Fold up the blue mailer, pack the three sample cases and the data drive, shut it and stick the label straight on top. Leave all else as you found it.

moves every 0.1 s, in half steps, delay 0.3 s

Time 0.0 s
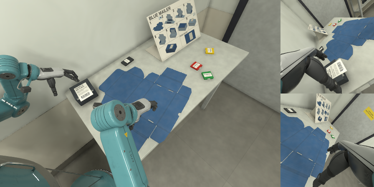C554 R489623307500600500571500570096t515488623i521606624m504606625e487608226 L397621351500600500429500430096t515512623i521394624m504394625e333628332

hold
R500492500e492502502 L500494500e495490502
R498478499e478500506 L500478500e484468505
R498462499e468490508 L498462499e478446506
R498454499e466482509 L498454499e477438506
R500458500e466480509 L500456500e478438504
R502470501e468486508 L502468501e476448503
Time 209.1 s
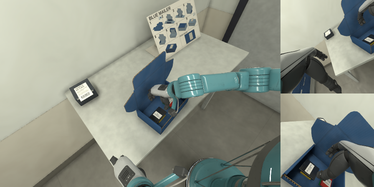C554 R508631329498600502427497568061t515508624i521584625m504585625e594606331 L483620262509599506579497438096t515510624i521399626m504396626e501576170

R514388524508500507500t500502500i500494500m500495500e498414549 L527528581534502455500t500489500i500511500m500512500
R505392528508500507500t500503500m500496500e501398548 L529528581534504457500t500487500i500512500m500512500
R494396533506500506500t500501500i500498500m500499500e501394537 L529528581534504457500t500488500i500512500m500512500
R473406542506500506500t500509498i500495499m500497499e494410515 L527530581534502455500t500489500i500512500m500512500
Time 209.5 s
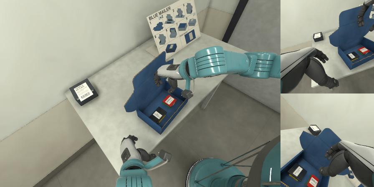C554 R513608334492599507427490568036t515521625i521572625m504573625e595596340 L490625280542586528574485434070t515496624i521411625m504411626e498583177

R457424550505500507500t500501500i500499500m500499500 L527530581534502455500t500491500i500510500m500511500
R453468550503500506500t500506499i500495499m500497499 L529530581533502456500t500492500i500505500m500506500
R458510543504500505500t500498500i500502500m500500501 L529530577531502460500t500497500i500503500m500504500
R476520528t500499500 L521520550520502475500t501500500i500501500m500501500
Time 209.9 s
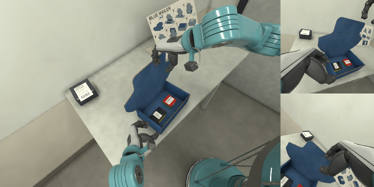C554 R510587342488599512428483567028t515526624i521568625m504569625e595575347 L498631299568558545566478428041t515482625i521426625m504425626e498594187

L507508520508500489500t501497499i500504499m500503499
R499500497501500503500 Lt500498500i500501500m500501500
Rm500500499 Lt500496500i500502500m500502500
R500502500 Lt499500500i500499500m500499500
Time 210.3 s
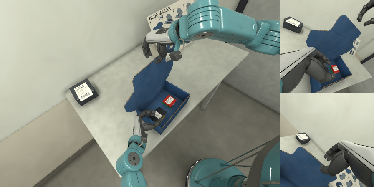C554 R503586350486598514428480567028t515525624i521568625m504569626e593572345 L503634312580531551559477423032t515477625i521431625m504431626e503609200

Li500499500
Lt500501500
Re493518492
Re486538479
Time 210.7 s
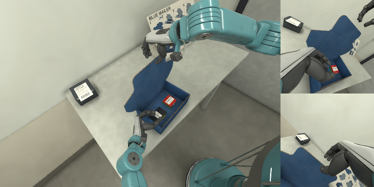C554 R503586349485598514429479567029t515525624i521569625m504569625e593572346 L503635312580531552559477423028t515474624i521432625m504432625e504609201

Re484546471 L500500500
Re483542468
Re482538465
Re482536461
